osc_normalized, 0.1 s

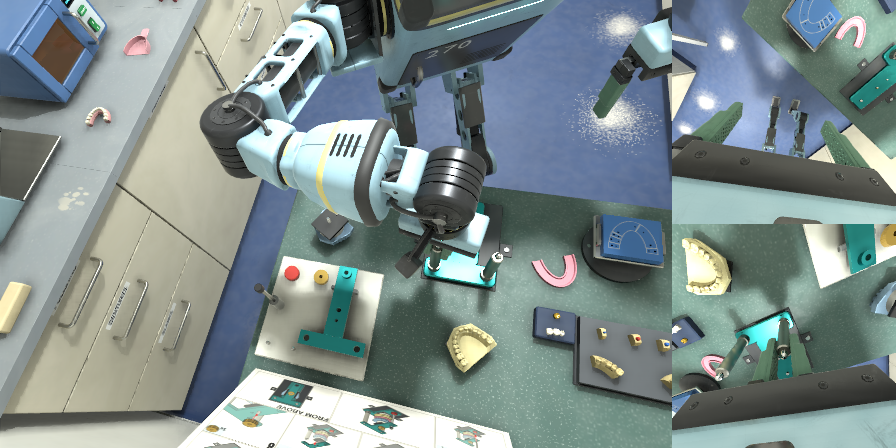R 519 -220 104, 0 1 -100, -62 -79 0, 17. L 420 112 214, 0 0 -100, 0 -100 0, 110. Base. Camera 725 -340 733, -43 -4 -90, 24 96 -15

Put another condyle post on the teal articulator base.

[0.001, 0.002, 0.000, 0.006, 0.001, -0.327, 0.80, 0.000, 0.000, 0.000, 0.000, 0.000, 0.000, -1.00, 0.000, 0.000, 0.000]
